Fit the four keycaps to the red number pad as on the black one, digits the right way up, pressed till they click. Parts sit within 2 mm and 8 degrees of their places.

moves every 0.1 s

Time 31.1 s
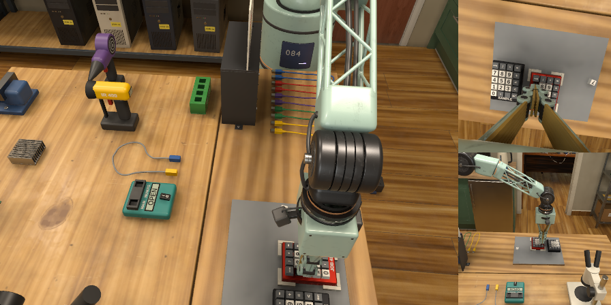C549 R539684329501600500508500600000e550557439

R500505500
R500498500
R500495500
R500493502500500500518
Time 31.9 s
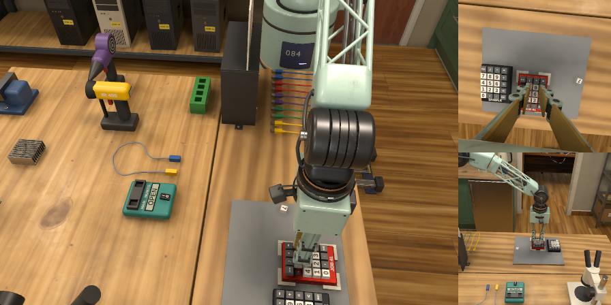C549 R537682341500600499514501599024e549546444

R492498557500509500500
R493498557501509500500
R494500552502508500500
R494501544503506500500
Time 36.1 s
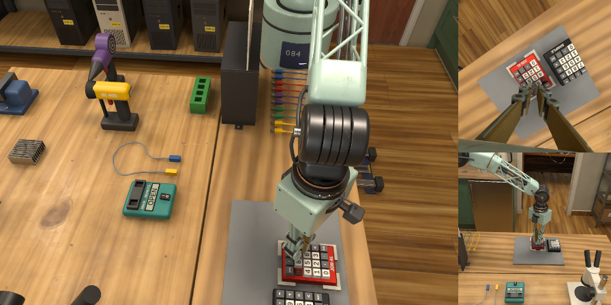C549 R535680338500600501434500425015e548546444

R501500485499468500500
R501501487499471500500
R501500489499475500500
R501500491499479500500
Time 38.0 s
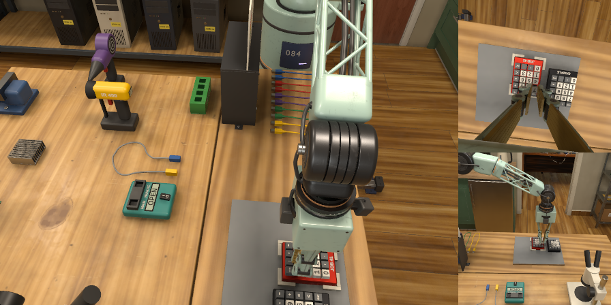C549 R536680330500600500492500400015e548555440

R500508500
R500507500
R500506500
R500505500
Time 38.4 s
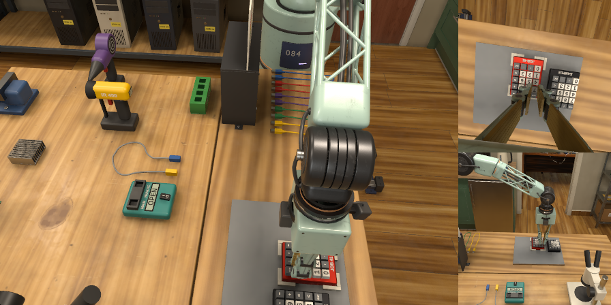C549 R536683330500600500492500400015e548556439

R500503500
R500501500
hold
hold
R500501500500500500504
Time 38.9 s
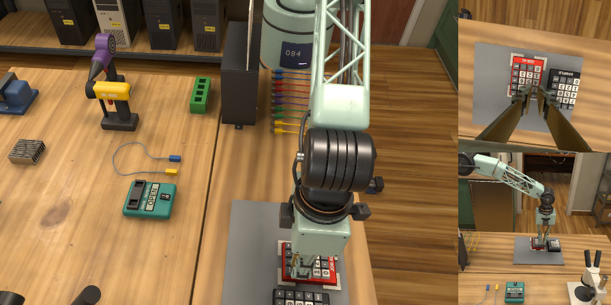C549 R536684330500600500492500400014e548557439

hold
hold
hold
R500500500
R500498500
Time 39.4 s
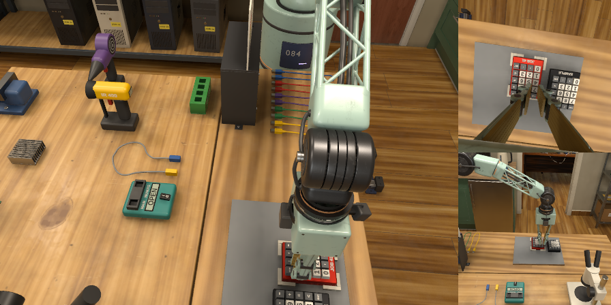C549 R536684329500600500492500400018e548557439

R500497500
hold
R500499500500500500481
hold
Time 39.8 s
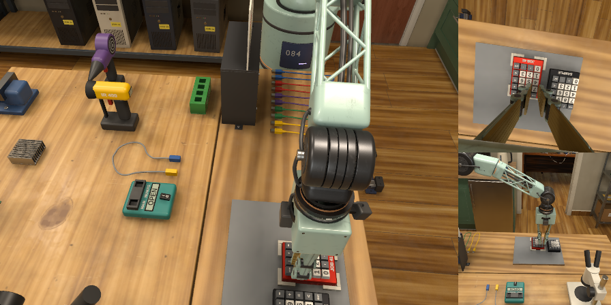C549 R536683329500600500492500400019e548556439

hold
hold
hold
hold
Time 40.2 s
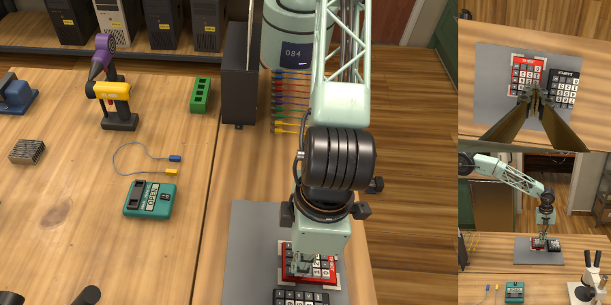C549 R536683330500600500492500400000e548556439

R500502500
R500505500
R500508500
R500508500
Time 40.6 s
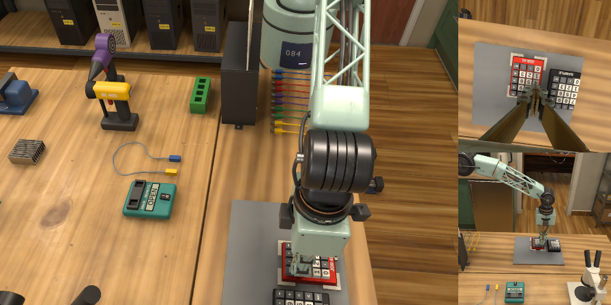C549 R536684330500600500492500400000e548557439

R500509500
R500512500
R500513500
hold
hold
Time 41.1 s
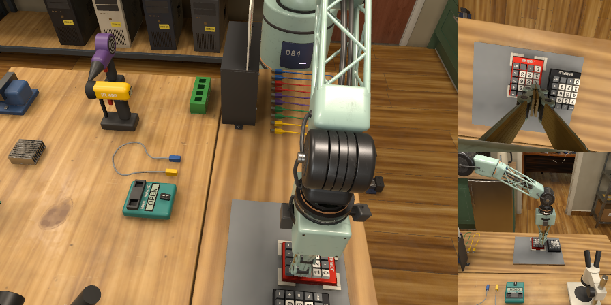C549 R536684330500600500492500400000e548557439

R500505500
R500497500
R500487500
R500474500500500500540
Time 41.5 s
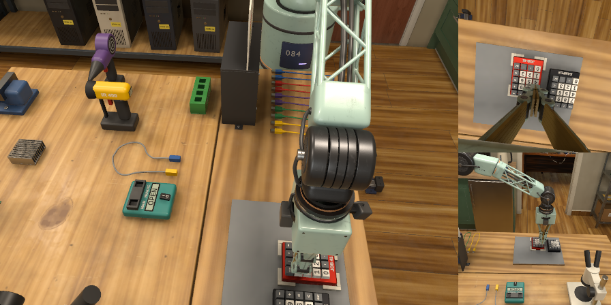C549 R536681330500600500492500400000e548556439

R500461500500500500540
R500453500500500500540
R500450500500500500540
R500454500501500500540
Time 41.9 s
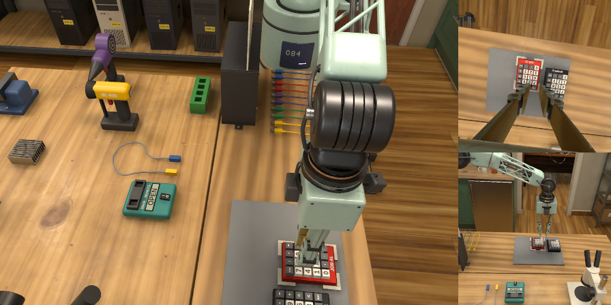C549 R536662330500600499492499400035e549548443

R500465500501500500540
R500475500501500500540
R500486500501500500540
R500493499501500500540
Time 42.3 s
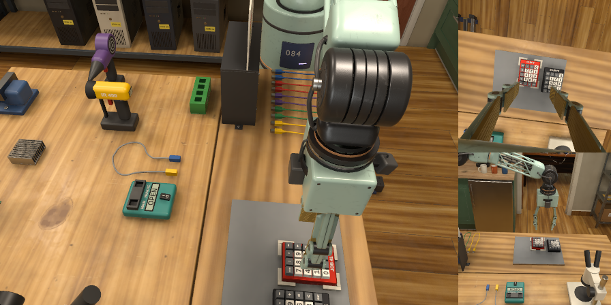C549 R536652329500600500492500400092e549545445

R500498500500500500540
R500500501500500500540
R500500501500500500540
R500500500500500500540
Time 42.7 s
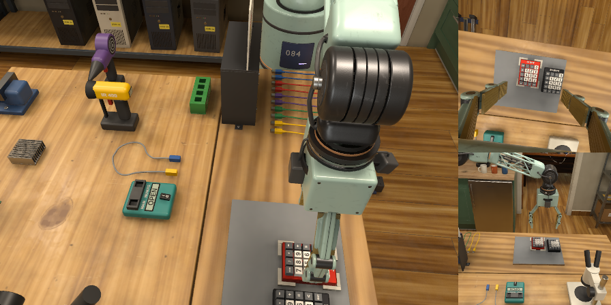C549 R536652330500600500492500400150e549544445

R500500500500500500533
hold
hold
hold
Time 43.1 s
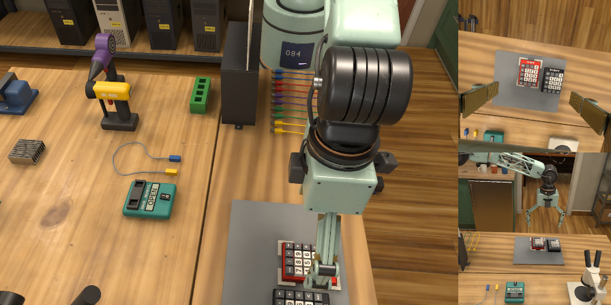C549 R536652330500600500492500400176e549544445

hold
hold
hold
hold
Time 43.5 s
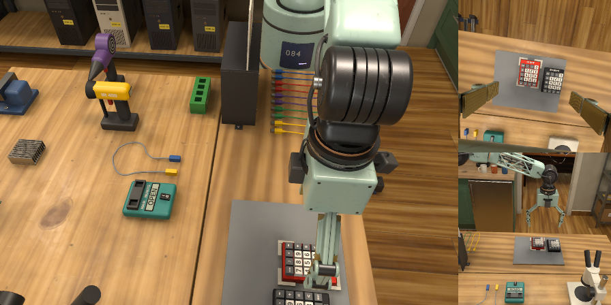C549 R536652330500600500492500400176e549544445

hold
hold
hold
hold
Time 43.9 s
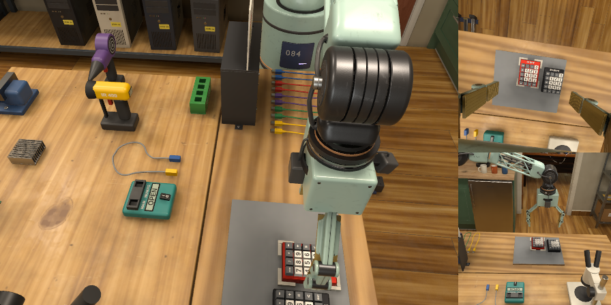C549 R536652330500600500492500400176e549544445

done
